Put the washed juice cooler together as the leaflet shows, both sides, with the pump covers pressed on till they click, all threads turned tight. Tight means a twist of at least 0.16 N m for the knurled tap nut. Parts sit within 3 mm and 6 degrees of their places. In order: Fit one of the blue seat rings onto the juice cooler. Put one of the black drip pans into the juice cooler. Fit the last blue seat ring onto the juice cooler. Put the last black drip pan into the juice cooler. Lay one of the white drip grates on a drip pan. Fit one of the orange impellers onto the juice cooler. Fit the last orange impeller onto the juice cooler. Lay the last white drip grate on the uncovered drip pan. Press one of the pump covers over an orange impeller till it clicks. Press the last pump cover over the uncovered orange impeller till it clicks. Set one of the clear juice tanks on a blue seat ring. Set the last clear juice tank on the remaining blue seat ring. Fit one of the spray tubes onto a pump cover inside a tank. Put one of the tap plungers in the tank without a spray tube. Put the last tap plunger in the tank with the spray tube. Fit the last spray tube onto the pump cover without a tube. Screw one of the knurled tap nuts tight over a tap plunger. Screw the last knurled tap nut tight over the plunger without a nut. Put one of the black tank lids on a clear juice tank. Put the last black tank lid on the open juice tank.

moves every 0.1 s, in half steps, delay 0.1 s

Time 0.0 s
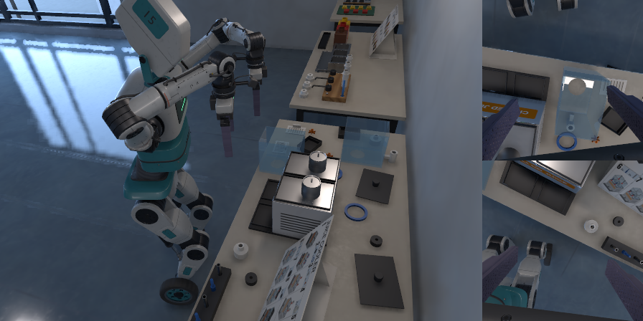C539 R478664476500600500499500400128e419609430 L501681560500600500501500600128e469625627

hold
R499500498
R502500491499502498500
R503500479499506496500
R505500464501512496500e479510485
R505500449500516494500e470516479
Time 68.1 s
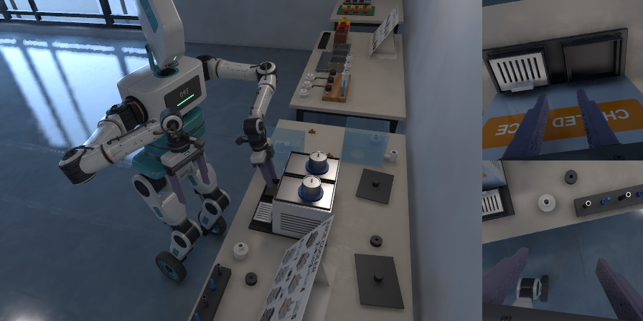C539 R447696452511599491437500422099e370652439 L514738509526596491532500595040e515657586

L528448590e520468590
L536456590e513468596
L544462588
L552468588
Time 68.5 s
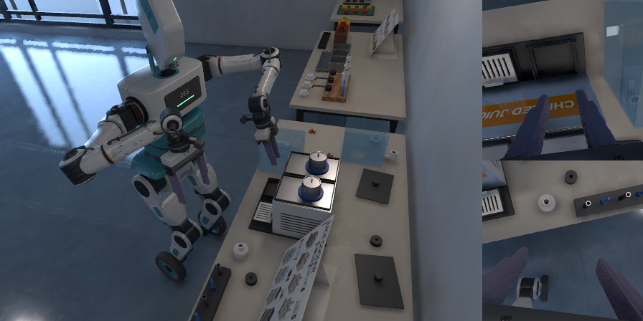C539 R447696452511599490437500422099e370653439 L520727529525596491532500595040e519650607

L560474585
L561478583
L563478583e487498584
L563478583e483498577
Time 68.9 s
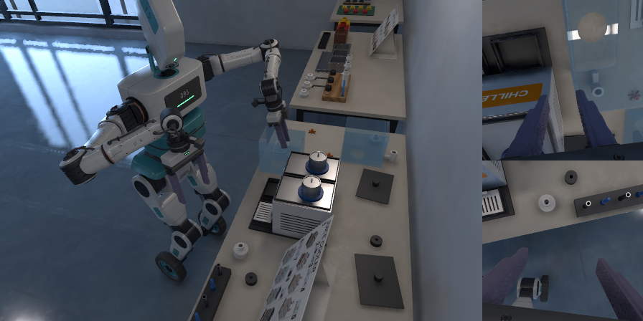C539 R447696452511599490437500422099e371653439 L532720547525596492532500595040e519650628

L563480583e480502574
L565480582e478504566
L565480582499496498500
L563484583499492496500
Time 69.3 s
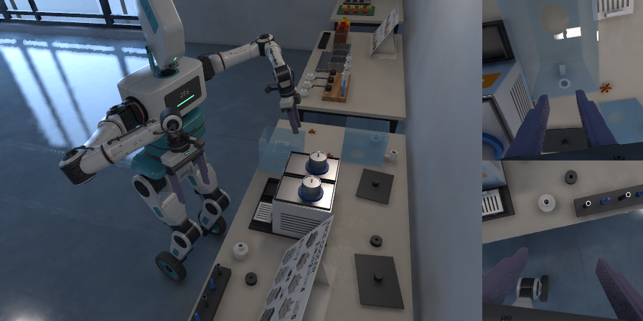C539 R447696452511599490437500422099e370653439 L547715566525597492532500595040e514650645

L562486585500488492500
L561492589499482488500
L557498590498480486500
L552508594498480486500
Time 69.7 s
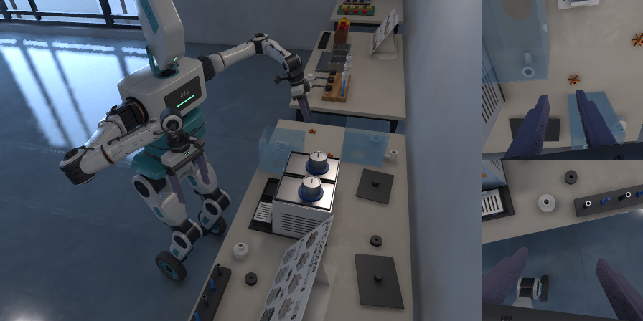C539 R447696452511599491437500422099e370653439 L561713585531595493523500597040e508653658

L544518596498480486500
L538528595498480486500
L533540593500482485500
L527552588500482485500
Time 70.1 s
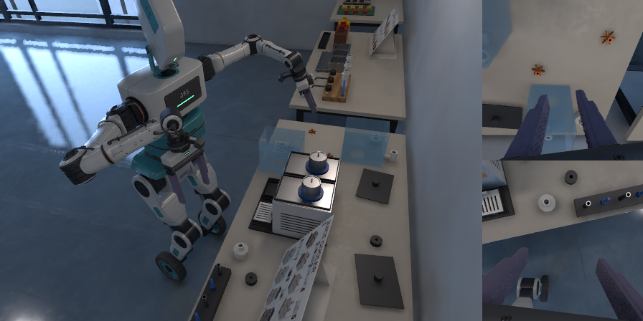C539 R447696452511599491437500422099e370653439 L571716606541591497508500600040e500659670

L524564581500480485500
L519574572500480485500
L513582563503480487500
L508588554503480487500
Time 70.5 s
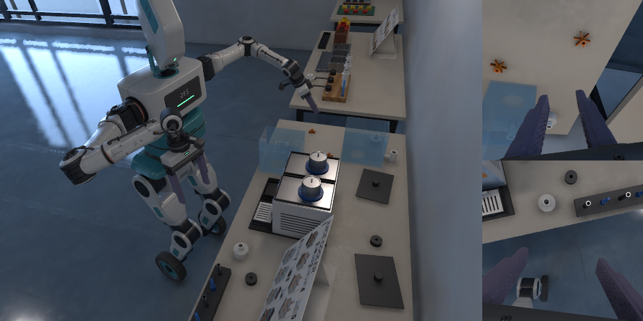C539 R447696452511599490437500422099e370653439 L576730624551586503493500600040e492663677

L508590547503482487500
L507590544503482487500
L502578532501486489500
L501558518500492494500
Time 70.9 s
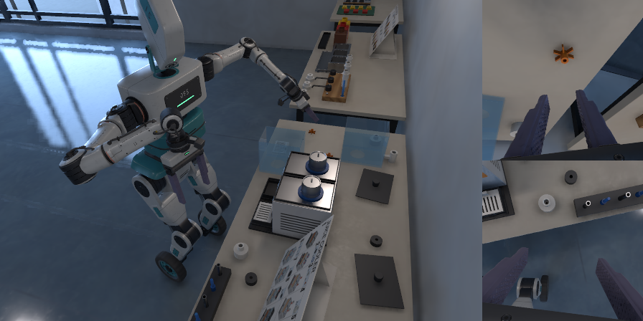C539 R447696452511599490437500422099e370653439 L578750636558581513478499598040e493665677

L500534506e514500490
L499514502e507498496
Le502498499
L500500500500500500500
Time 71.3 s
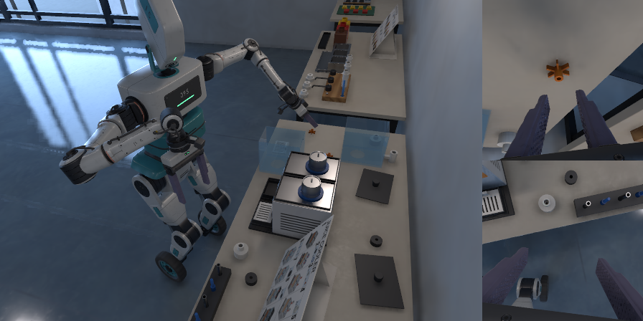C539 R447696452511599490437500422099e370653439 L578759638559579516475500597040e495665674

hold
hold
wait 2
L498500499
hold
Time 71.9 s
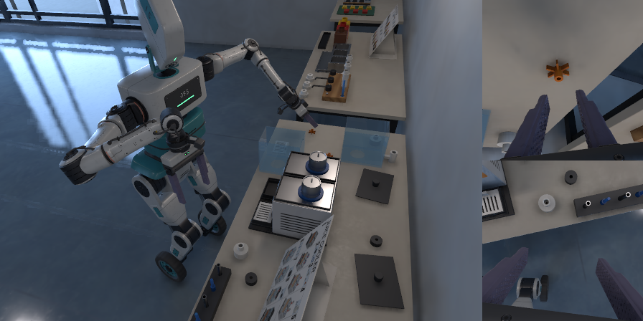C539 R447696452511599490437500422099e371653439 L578759638559579516475500597040e495665674

hold
hold
L499516498
L499534498
L499540498
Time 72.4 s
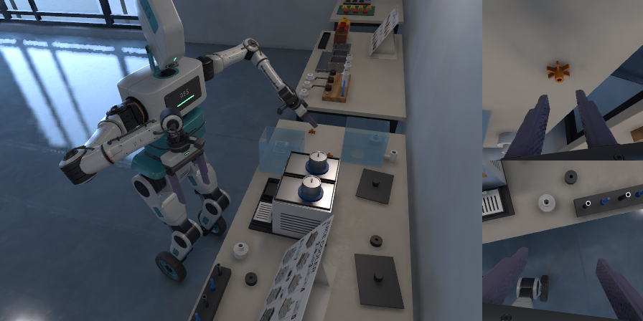C539 R447696452511599490437500422099e371653439 L578760638559579516475500597040e496666674

L499536498
L500522500
hold
hold
